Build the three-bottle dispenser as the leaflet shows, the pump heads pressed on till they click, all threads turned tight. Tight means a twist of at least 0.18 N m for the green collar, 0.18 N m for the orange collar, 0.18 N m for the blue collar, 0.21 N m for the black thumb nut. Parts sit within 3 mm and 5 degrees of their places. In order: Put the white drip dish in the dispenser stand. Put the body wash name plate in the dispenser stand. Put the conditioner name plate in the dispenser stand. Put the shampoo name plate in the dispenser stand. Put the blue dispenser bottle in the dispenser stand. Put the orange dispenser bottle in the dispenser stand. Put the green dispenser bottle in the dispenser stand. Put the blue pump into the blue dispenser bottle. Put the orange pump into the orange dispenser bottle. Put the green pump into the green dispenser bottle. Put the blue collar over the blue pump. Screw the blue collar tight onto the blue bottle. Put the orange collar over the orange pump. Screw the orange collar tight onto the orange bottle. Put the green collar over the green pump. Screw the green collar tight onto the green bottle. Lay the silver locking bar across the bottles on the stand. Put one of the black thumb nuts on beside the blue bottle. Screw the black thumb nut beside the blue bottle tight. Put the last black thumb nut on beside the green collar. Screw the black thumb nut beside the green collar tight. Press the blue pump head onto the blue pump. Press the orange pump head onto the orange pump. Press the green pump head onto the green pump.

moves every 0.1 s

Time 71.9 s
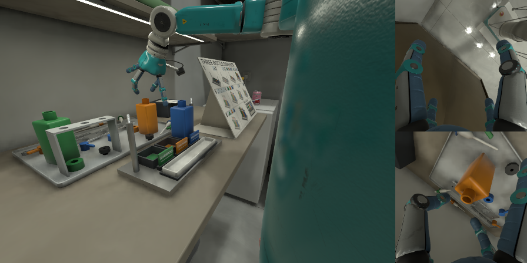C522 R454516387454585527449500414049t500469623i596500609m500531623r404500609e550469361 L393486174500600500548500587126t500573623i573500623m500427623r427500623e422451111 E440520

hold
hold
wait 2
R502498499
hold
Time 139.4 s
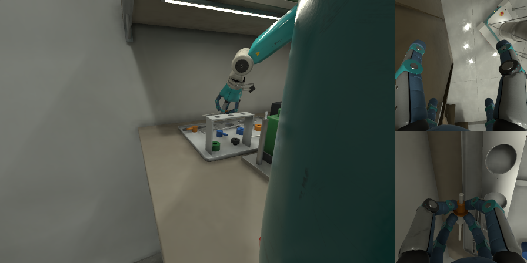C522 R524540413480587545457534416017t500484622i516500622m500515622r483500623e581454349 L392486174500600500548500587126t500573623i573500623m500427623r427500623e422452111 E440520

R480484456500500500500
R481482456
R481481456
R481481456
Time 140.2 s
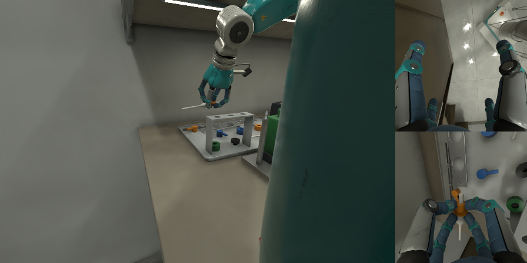C522 R508523374481588544457533416017t500484622i516500622m500515622r483500623e585446343 L392486174500600500548500587126t500573623i573500623m500427623r427500623e422452111 E440520

R479475459494500498500t500509496i489499495m499487494r514499493
R478471460493500498500
R479470462493500498500
R481470465494500498500
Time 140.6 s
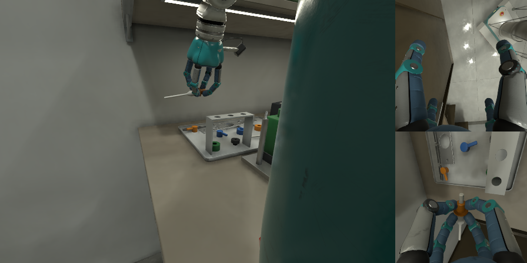C522 R500511357484592536458526413017t500484622i516500622m500515623r483500622e581449347 L392486174500600500548500587126t500573623i573500623m500427623r427500623e422451111 E440520

R484474471495500498500
R488478479495500498500i489499495m499487494r514499493
R492485487i489499495m499487494r514499493
R497493494i489499495m499487493r514499493
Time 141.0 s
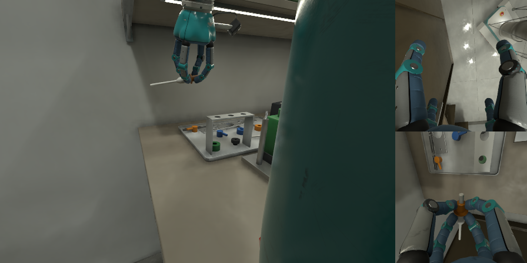C522 R496504349486594531459523412017t500484622i516500622m500515623r483500622e573453352 L392486174500600500548500587126t500573623i573500623m500427623r427500623e422451111 E440520

Ri489499495m499487493r514499493
Ri489499495m499487493r514499493
Ri489499495m499487493r514499493
Ri489499495m499487494r514499493
Ri489499495m499487494r514499493
R500499500i489499495m499487493r514499493
Ri489499495m498487493r514499493
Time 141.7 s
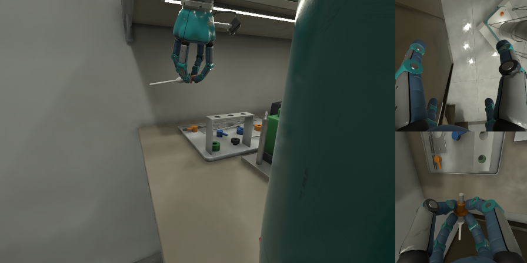C522 R495504349486594531459523412017t500484622i516500622m500515623r483500622e573453353 L392486174500600500548500587126t500573623i573500623m500427623r427500623e422451111 E440520

Ri489499495m498487493r514499493
Ri489499495m498487493r514499493
Ri489499495m498487493r514499493
Ri489499495m498487493r514499493
Ri489499495m498487493r514499493 B500500495
Ri489499495m498487493r514499493 B501500485
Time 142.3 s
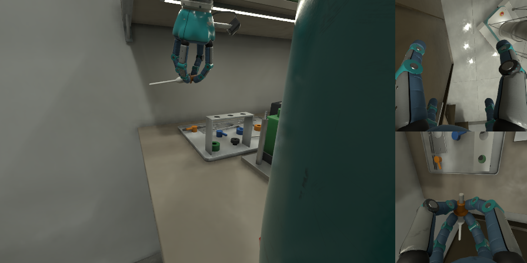C522 R495504349486594531459523412017t500484622i516500622m500515623r483500622e572453353 L392486174500600500548500587126t500573623i573500623m500427623r427500623e423452110 E440520

Ri489499495m498487493r514499493 B503500472
R502499500i489499495m498487493r514499493 L501499500 B503499461
Ri489499495m498487493r514499493 B504498452
R501500500i489499495m498487493r514499493 L500499501 B505497444
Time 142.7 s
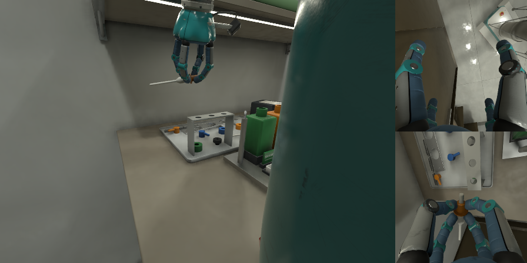C522 R496504349486594531459523412017t500484622i516500622m500515623r483500622e570453354 L392486174500600500548500587126t500573623i573500623m500427623r427500623e424452109 E440520

Ri489499495m498487493r514499493 B506496437
Ri489499495m498487493r514499493 B506495432
R501498500i489499495m498487493r514499493 L500499501 B506493428
Ri489499495m498487493r514499493 B506491428
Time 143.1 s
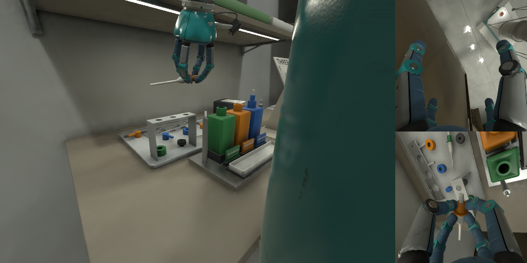C522 R496504349486594531459523412017t500484622i516500622m500515623r483500622e569453354 L392486175500600500548500587126t500573623i573500623m500427623r427500623e425452108 E440520

Ri490499495m498487493r514499493 B507489429
Ri490499495m498487493r514499493 B506487432
Ri490499495m498487493r514499493 B505486436
R500499500i490498495m498487493r514499493 B504484437
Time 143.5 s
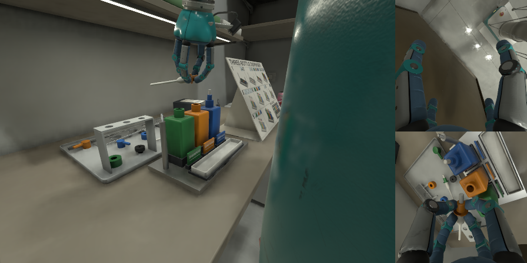C522 R496504349486594531459523412017t500484622i516500622m500515623r483500622e570453354 L392486175500600500548500587126t500573623i573500623m500427623r427500623e425452109 E440520

Ri490498495m498487493r514499493 B503482442
Ri490498495m498487493r514498493 B502479448
Ri490498495m498487493r514498493 B501478454
Ri490498495m498487493r514498493 B501476459
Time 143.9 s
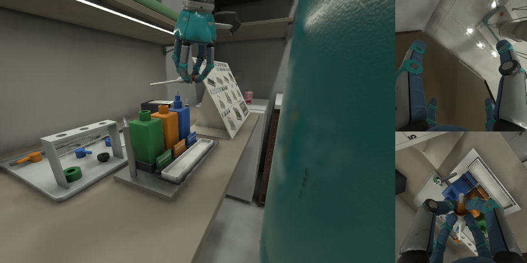C522 R496504349486594531459523412017t500484622i516500622m500514623r483500622e572453353 L392486174500600500548500587126t500573623i573500623m500427623r427500623e423452110 E440520

Ri490498495m498487494r514498493 B501475466
Rt500509495i490498495m498487494r514498493 B502474473
Ri490498495m498487494r514498493 L501499499 B502473481
R500499499i490498495m498487493r514498493
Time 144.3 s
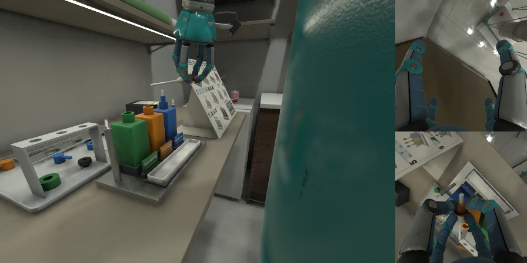C522 R496504349486594531459523412017t500485622i516500622m500515623r483500622e574453352 L393486174500600500548500587126t500573623i573500623m500427623r427500623e422452111 E440520

Ri490498495m498487493r514498493
Ri490498495m498487493r514498493 L501498499
R500498500i490498495m498487493r514498493
Ri490498495m498487493r514498492
